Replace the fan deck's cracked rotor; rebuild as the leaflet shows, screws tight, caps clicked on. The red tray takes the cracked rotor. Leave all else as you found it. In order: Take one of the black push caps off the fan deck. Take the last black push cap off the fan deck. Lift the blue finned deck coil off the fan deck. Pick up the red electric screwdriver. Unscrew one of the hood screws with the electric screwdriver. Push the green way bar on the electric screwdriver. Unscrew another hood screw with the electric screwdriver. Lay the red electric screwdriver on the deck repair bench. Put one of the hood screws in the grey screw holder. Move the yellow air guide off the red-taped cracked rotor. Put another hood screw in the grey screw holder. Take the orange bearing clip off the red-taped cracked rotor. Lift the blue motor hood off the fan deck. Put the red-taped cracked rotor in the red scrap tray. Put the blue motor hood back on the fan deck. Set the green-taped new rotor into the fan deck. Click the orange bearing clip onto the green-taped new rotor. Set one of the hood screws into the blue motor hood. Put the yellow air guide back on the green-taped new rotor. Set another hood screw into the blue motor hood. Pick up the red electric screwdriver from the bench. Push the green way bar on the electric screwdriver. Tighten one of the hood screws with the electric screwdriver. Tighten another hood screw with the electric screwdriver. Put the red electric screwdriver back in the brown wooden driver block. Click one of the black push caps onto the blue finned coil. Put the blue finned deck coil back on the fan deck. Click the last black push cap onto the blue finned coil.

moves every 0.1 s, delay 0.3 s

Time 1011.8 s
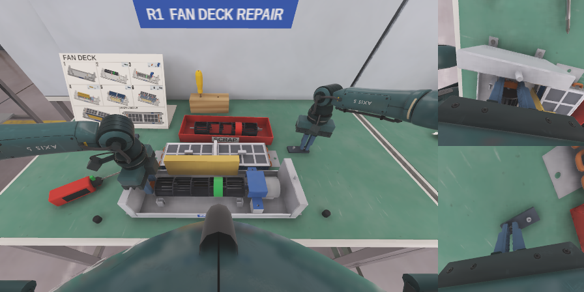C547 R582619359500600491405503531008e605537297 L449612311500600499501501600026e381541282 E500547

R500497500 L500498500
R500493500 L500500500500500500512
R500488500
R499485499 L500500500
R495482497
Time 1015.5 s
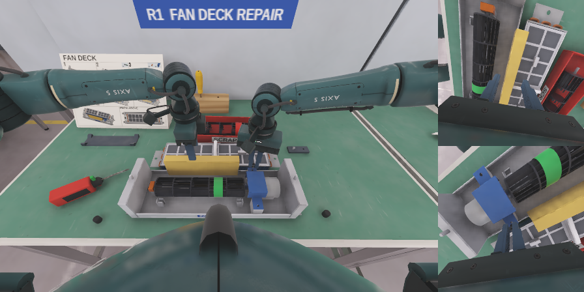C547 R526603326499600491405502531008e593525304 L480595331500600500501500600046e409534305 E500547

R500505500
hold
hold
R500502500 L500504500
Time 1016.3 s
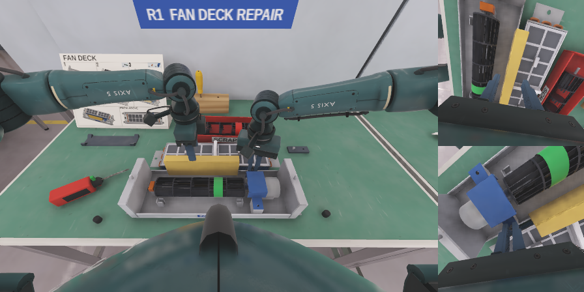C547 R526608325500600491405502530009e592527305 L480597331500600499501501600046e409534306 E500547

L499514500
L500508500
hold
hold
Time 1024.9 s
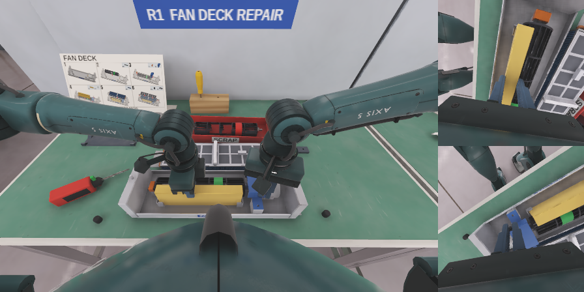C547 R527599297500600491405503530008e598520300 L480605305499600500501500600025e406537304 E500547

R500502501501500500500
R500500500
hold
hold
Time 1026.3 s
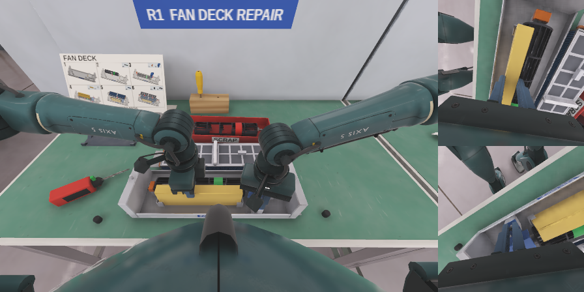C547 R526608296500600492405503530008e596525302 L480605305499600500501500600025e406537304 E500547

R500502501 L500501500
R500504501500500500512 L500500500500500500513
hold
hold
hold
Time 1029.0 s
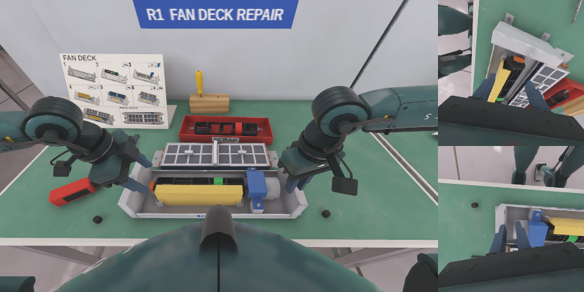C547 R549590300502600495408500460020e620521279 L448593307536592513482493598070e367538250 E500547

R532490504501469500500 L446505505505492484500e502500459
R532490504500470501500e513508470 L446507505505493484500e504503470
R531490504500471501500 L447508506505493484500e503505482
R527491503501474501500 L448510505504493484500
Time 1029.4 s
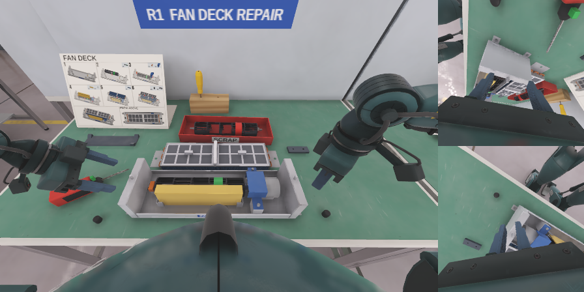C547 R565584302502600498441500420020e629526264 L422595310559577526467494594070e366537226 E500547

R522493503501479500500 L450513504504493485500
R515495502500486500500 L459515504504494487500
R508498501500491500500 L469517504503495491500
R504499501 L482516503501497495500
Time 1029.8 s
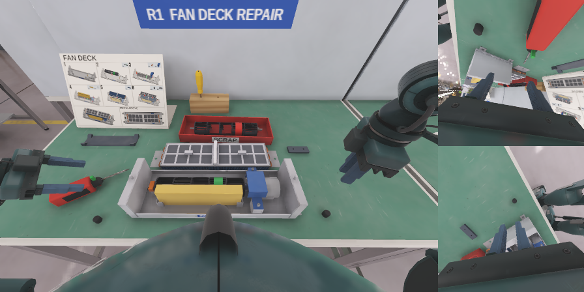C547 R576581303500600500472500404020e633530253 L402599311571560536457497590070e366539221 E500547

L493513501500499498500
R500500500 L499507500
hold
hold
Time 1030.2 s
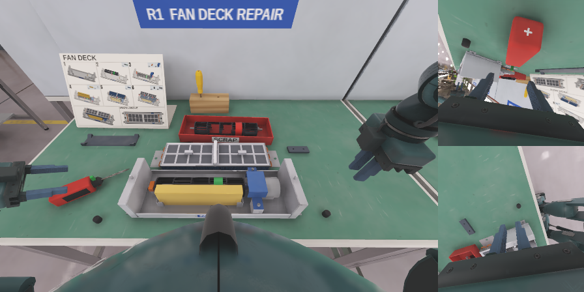C547 R579580304500600500483500401020e633531252 L390606313576550542451500587070e366540227 E500547

hold
L500500500
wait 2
L499507500
L499514499
L499522499
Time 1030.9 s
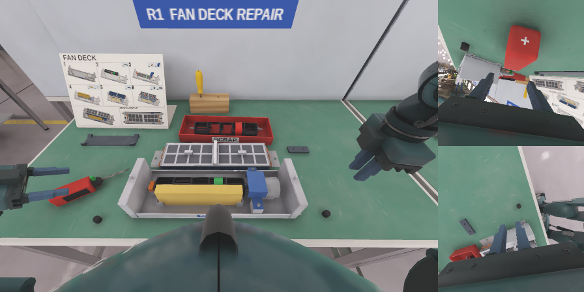C547 R579580304500600500483500402020e633531252 L390606313575550543451500587070e366540227 E500547

L499526500
L499523501
L500517501
L500509500
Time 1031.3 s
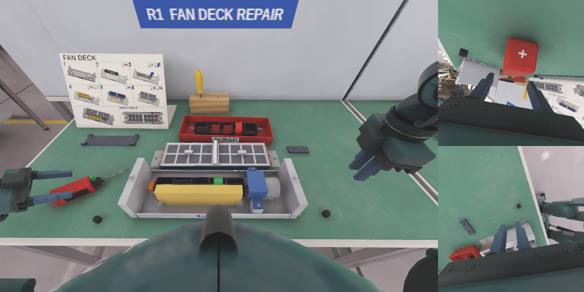C547 R579580304500600500483500402020e633531252 L390613312576550542451500587070e365540233 E500547

hold
hold
L500500500500500500460
L500500500500500500460
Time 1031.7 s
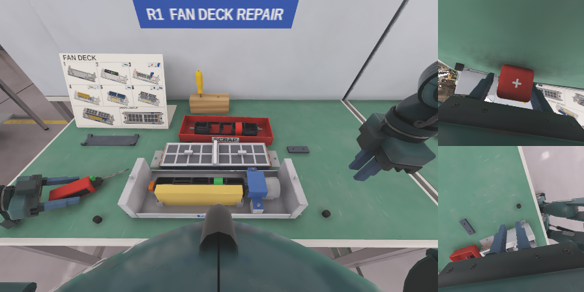C547 R579580304500600500483500402020e633531252 L390619312576550543451500587070e365541237 E500547

L500500500500500500460
L500500500500500500460
L500500500500500500460
L500500500500500500460
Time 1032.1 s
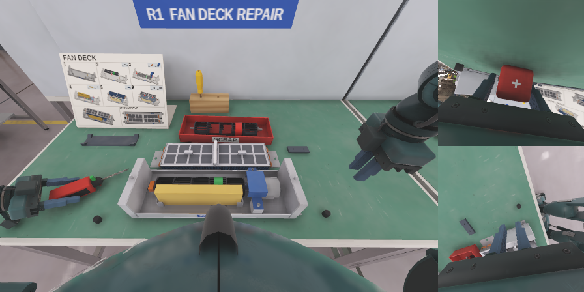C547 R579580304500600500483500402020e633531252 L390619312576550543451500587054e365541237 E500547

L500500500500500500490
L500500500501500500490
L500500500501500500490
hold
L500500500500500500500
hold
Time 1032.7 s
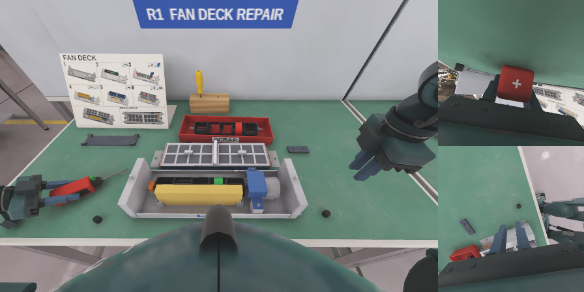C547 R579580304500600500483500402020e633531252 L390619312576550543451500587042e365541236 E500547

hold
R497500501501497501487 L500497500
R493499502503494502500 L500494500
R487498503505490503500 L500488501
R480497505508485504500 L501482500501500499500
R474496507510480505500 L503470500502501500500
R469495508512476507500 L508461501504503501500e500495479
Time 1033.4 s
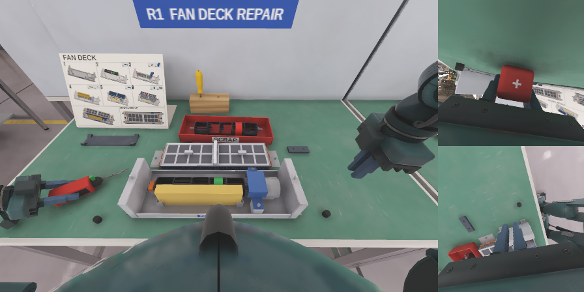C547 R577579304498600503489503401004e633530252 L390618312575550543451500587042e365540234 E500547

R467495507513474508500 L519458503507506504500e501495481
R466495507513474508500 L530460504510510506500
R466494508513474508500 L538464506513512508500
R466494507513474508500 L543469506514513509500
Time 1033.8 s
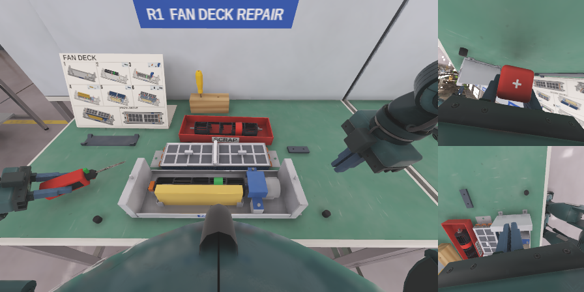C547 R565578307487598516520519404004e633530254 L392605313576550542454495589042e366539226 E500547

R465494506513474508500e496494508 L546473506515515510500
R465494506513474507500e496494511 L547477506516516510500
R466494506513474507500 L548480507516515510500
R467494505512475508500 L549482507516515510500
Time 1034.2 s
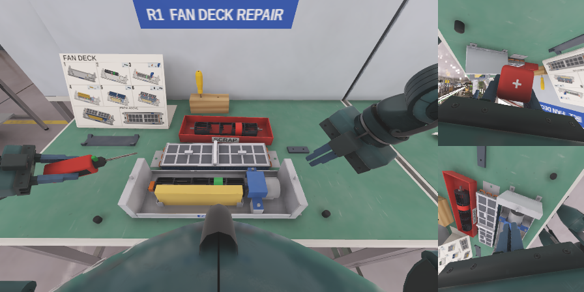C547 R550575310467591525551540424004e632528257 L409590316576552538473473592042e366538224 E500547

R472494504511478507500 L550483507517516510500
R478496503509482505500 L550485507517516510500
R484497502506488504500 L550486506517516511500
R490498502503493503500 L550487506517516511500
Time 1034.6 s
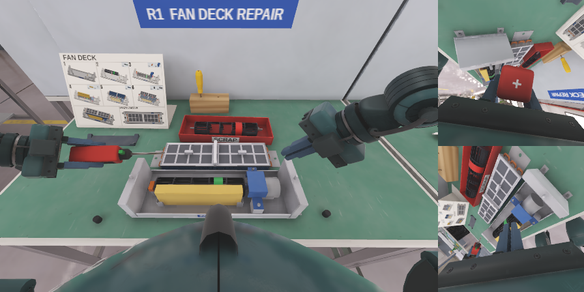C547 R535573312448581525569558457004e629527263 L431582319576556532502448586042e365538232 E500547

L551488507516516510500
R499500500501499500500e500499500 L551489507516516510500e509493549
Re501499499 L551489507517516511500
L550489507518516511500
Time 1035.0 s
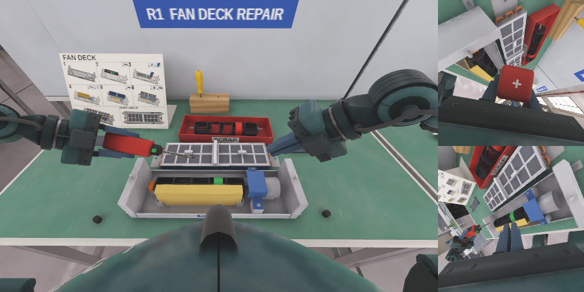C547 R529571313440577522572564473004e628527266 L453577322574561529531431566042e366538249 E500547

L551491507517516511500
L550490507517516511500
L550490507517516511500
L550490508517516511500
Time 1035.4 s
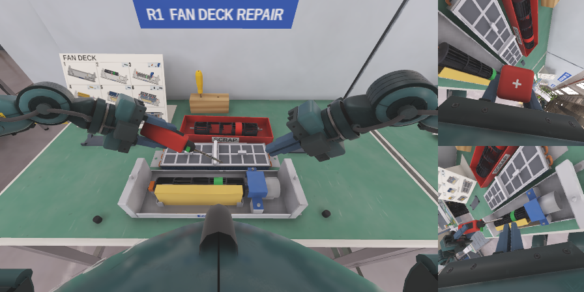C547 R529572313440577522572564474004e628527266 L475573325570566527556426536042e375533272 E500547

L549490508516516511500
L548490508516515510500e546482536
L541491507515513509500e542482527
L532493506512511507500e533486518
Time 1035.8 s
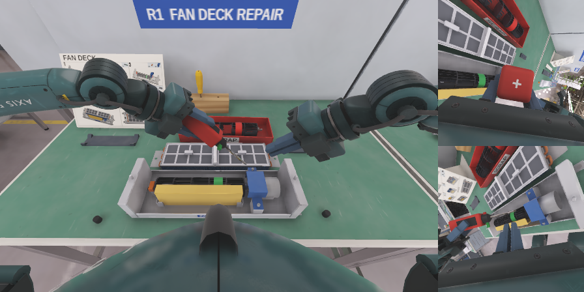C547 R529572313440577522572564474004e628527266 L497569329565571528574432501042e392526293 E500547

L521495505508507505500
L513496503505504503500
L506498501
hold
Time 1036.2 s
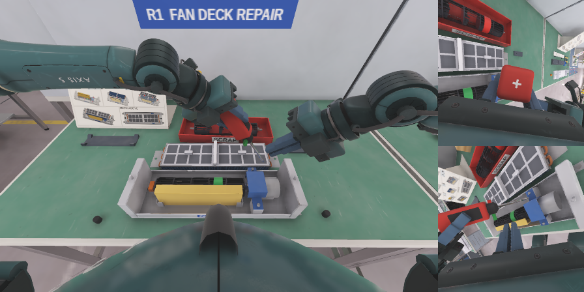C547 R529572313440577522572564474004e628527266 L514566332561573530579445474042e407520302 E500547

hold
hold
hold
hold
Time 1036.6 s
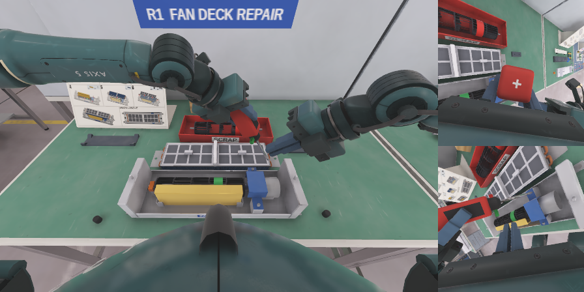C547 R529571313440577522572564474004e628527266 L516565332561574530579447470042e409519303 E500547

hold
R495502501
R489505503500499500500
R480509507
R475511510501499499500
R481509513
R490506515e489496516
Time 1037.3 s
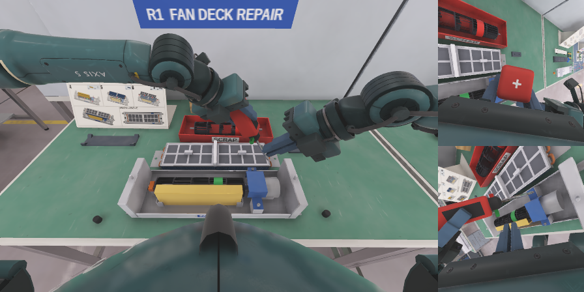C547 R525573314439577522572564475004e625526272 L516565332560574530579447470042e409519303 E500547

R498503514
R502500511 L500499500
R503499507501500500500
R501499501
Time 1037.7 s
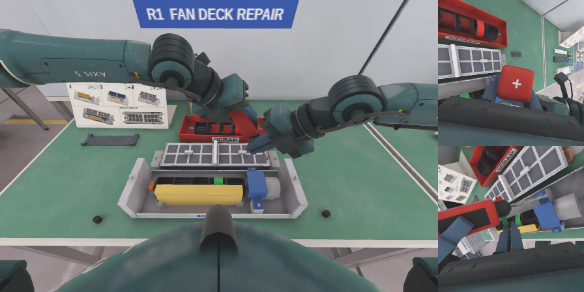C547 R518577320440577522573564476004e620525280 L516565332560574531579447470042e409519303 E500547

R499500495
R498499490
R504496489
R514493489
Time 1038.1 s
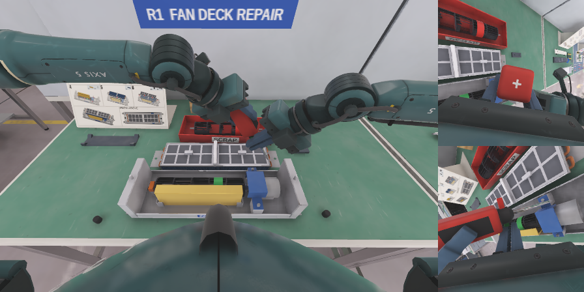C547 R519577322440577522573564476004e620525280 L516565333561573531579447471042e409520303 E500547

R523491488
R526489489
R521491491
R513495495
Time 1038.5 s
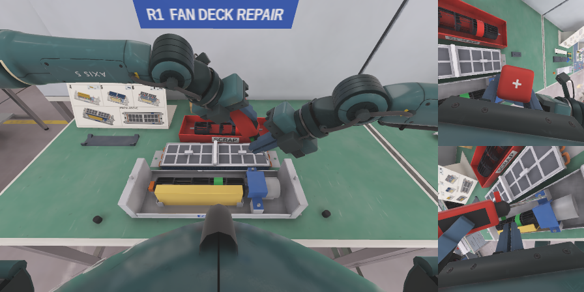C547 R524574316440577523573564476004e625526272 L516565332561574530579447470042e409520303 E500547

R505498498
hold
hold
R503501499498502500500 L501498497501502501500
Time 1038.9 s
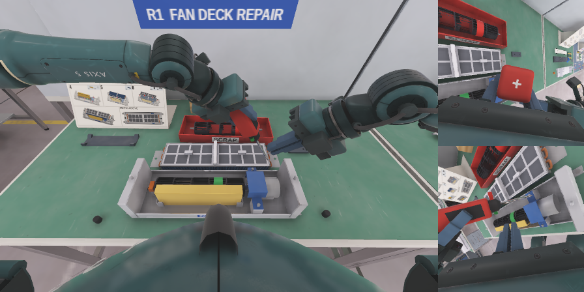C547 R530571314440577523573564476004e629528264 L516565332561574530579447470042e409520303 E500547

R508501499497506499500 L502498494503505502500
R514502498495511497500 L504498488505509503500
R519504497492515495500 L505497482506514504500
R526505496490520494500 L507496476508518506500
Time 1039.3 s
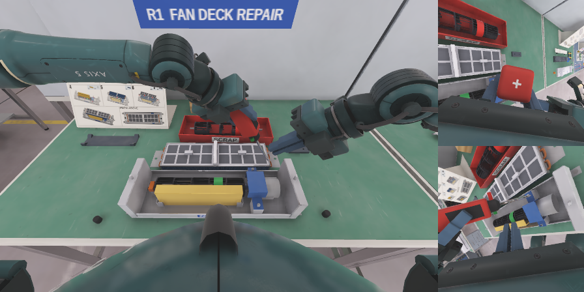C547 R531572314441577522573563473004e629528263 L517565332560574530579448468042e409519303 E500547

R531506494488525494500 L509496472510522508500
R533506493487526493500 L510496470511524509500
R533506494487526493500e502498490 L510496469511524509500
R533506493487527493500 L510496469511524509500
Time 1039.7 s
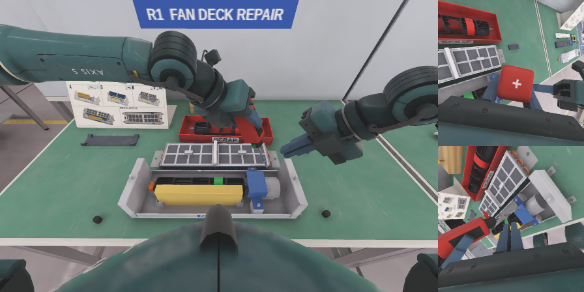C547 R541573312453584526567553448004e631529258 L519564323561576523573459445042e411517303 E500547

R533506492487527492500 L510496469512524508500e517487502
R533506492487526492500 L509497470511524508500e518486501
R533506492487526493500 L508499472510522508500e519490502
R532506492487526493500 L507503476509519507500e517495503
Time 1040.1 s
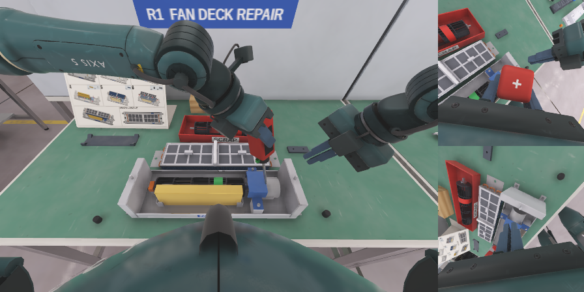C547 R556576309473593524543534416004e633529254 L524562310557581514551479416042e418512305 E500547

R531505491487525493500 L506506481507516506500e515496503
R527504492489522494500 L503508488504510503500
R522503494491518494500 L501508495502504501500
R515503496494512496500
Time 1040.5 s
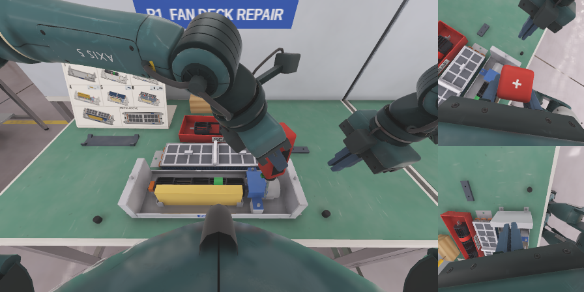C547 R570579306491599512508512401004e633530252 L527563298551586509523497403042e426509306 E500547

R509502497496507498500 L500500500500500500500
R504501498498504499500
hold
hold
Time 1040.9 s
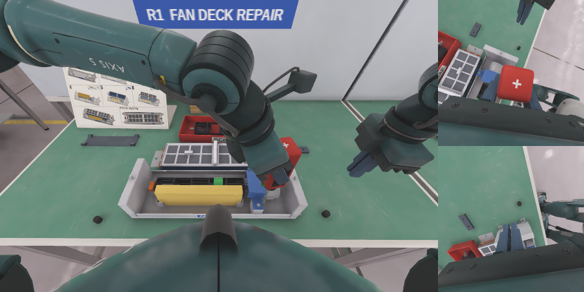C547 R579580304499600501485501401004e633531251 L528566296549587508516500401042e427510306 E500547

hold
hold
L499502501
L498505503500500501500
L498509504
